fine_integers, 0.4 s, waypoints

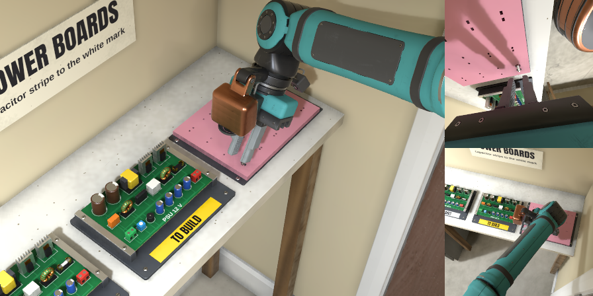R 702 -35 33, -6 47 -88, -99 -14 0, 17. Camera 174 539 873, 48 -48 -73, -68 -73 3
70223,-3464,3286,-20845,18145,5284,1678

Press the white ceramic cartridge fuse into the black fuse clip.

69976,-4610,2686,-20188,17589,6224,1621
